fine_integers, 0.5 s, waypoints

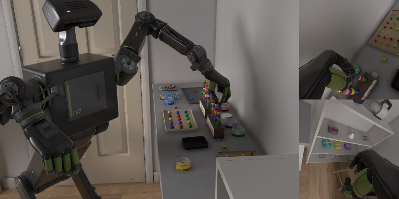R 389 -285 239, 0 1 -100, 99 16 1, 13, tips 17 27 106, 18 67 107, 7 44 74, -10 40 66, -21 39 60. L 288 536 164, -1 1 -100, -93 -36 0, 5, tips 15 -37 124, 24 -56 126, 6 -57 125, -10 -40 59, -21 -40 54. Base. Camera 1013 -620 660, -66 67 -34, 72 69 -4
38913,-28516,23906,-20377,-23885,-138,1294,1722,2721,10645,1753,6661,10749,658,4369,7405,-957,3996,6592,-2144,3853,5986,28810,53613,16412,-25886,17777,161,458,1518,-3688,12380,2382,-5556,12556,594,-5736,12503,-956,-4014,5909,-2120,-4007,5405,0,0,0

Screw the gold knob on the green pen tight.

38861,-28476,23939,-20388,-23894,-150,1310,1715,2657,10645,1754,6662,10744,659,4379,7360,-963,4062,6544,-2127,3855,5993,28676,53797,16401,-18652,25260,72,0,1605,-5082,11876,2201,-4822,12290,626,-5024,12214,-1053,-4164,5606,-2137,-4164,5124,-9,14,-1
